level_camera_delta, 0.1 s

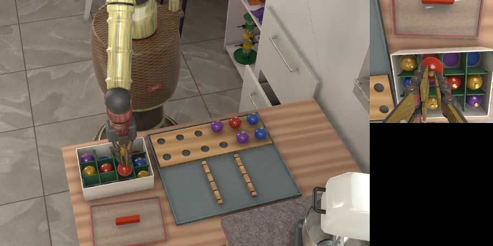R -163 1415 1156, 0 100 0, -97 0 -25, 10. Base. Camera 1557, 2 73 68, 100 -3 0

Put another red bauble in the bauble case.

R500505500500500500498 B500500500
